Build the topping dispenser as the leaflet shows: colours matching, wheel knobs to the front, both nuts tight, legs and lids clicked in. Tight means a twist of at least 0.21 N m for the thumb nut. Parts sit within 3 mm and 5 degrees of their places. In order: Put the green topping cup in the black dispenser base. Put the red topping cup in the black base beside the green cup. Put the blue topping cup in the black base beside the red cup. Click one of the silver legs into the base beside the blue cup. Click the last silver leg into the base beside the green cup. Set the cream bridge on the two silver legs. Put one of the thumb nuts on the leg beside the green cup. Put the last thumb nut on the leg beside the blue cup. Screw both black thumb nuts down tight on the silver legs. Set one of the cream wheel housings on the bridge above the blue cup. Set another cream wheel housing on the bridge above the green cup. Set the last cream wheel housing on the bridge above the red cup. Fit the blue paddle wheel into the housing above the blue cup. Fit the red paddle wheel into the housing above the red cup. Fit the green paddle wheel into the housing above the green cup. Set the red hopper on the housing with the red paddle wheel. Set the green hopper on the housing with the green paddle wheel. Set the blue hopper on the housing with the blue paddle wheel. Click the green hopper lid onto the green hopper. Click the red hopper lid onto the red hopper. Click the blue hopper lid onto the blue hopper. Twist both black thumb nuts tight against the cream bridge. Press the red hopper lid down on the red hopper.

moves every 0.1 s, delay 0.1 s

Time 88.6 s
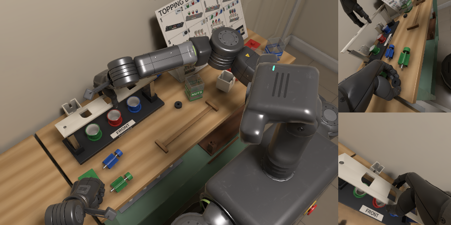C556 R448684394499600498434501575052t514511625i524578625m506578625r490542556l478542551e539642407 L442718321500600500495500400021t515473624i524437625m506436625r490460563l479461557e452655222

Lm499513494l500500498
R502497499 Lr500500497l500500498
hold
Lr500499497l500499498
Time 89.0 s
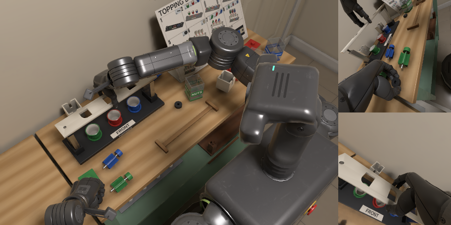C556 R448684394499600498433501575052t514511625i524578625m506578625r490542556l478542551e539642407 L442718321500600500495500400020t515473624i525437625m505436625r490460560l479460554e452655222

hold
hold
R502503500 Lr499499498l500499498
R502507499
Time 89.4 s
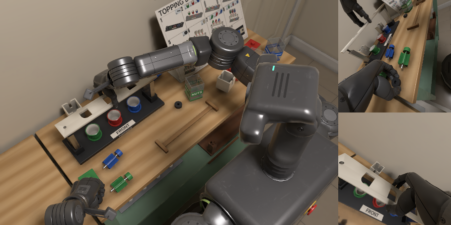C556 R448684394499600498434500575052t514511625i524578625m506578625r490542556l478542551e539642407 L442718321500600500495500400020t515473624i525437625m505437625r490459557l479459552e452655222

R502510499
R501509500t503529495i498485498m500486497r500501500 L501498500r500498499
R501505500t501510499i499495499m500495499 L501490500
Rt500499500i500501500m500501500r500499500 L501480500500499500500
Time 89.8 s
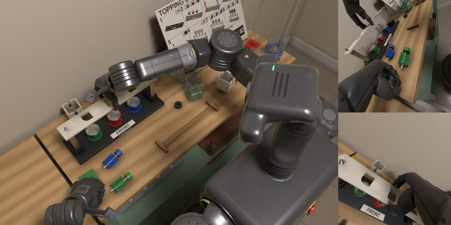C556 R448688394499600498433501575052t514511625i523578625m506578626r490542556l478542551e539644408 L442718320500600500495500400020t515473624i525438625m505437625r490458556l478459551e452655222

Rt500499500r500499500 L501472501500497500500
Rt500499500i500502500m500502500 L500470503500493500500
R502500499t500499500i500502500m500502500 L498470506500488500500
R503498498t501507500i500497500m500497499r500499510l501497508 L497472509500483500500
